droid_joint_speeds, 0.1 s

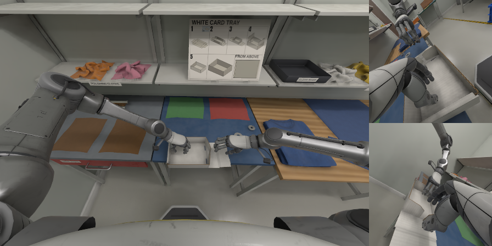R joints 32 77 -62 125 124 -22 -70, 438 -201 109, 8 40 -91, 17 90 41, 53, tips 13 16 134, 25 85 136, 7 86 135, -11 86 132. L joints 78 41 -118 98 -58 10 125, 466 27 53, 0 0 -100, 0 100 0, 37, tips 14 -24 134, 24 -77 135, 6 -77 135, -11 -78 131. Torso joints 795. Base. Head 0 50. Camera 133 -1 709, 64 0 -77, 0 -100 0

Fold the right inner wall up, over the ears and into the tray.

[-1.09, -0.22, 1.01, -0.42, 0.84, -0.36, -1.14, 0.49, 0.000, 0.000, 0.000, 0.000, 0.000, 0.000, 0.000, 0.000, 0.000, 0.000, 0.000, 0.000, -0.23, -0.06, 0.08, -0.18, 0.02, 0.03, -0.18, 0.64, 0.000, 0.000, 0.000, 0.000, 0.000, 0.000, 0.000, 0.000, 0.000, 0.000, 0.000, 0.000, 0.000, 0.000, 0.000, 0.00, 0.00, 0.00]
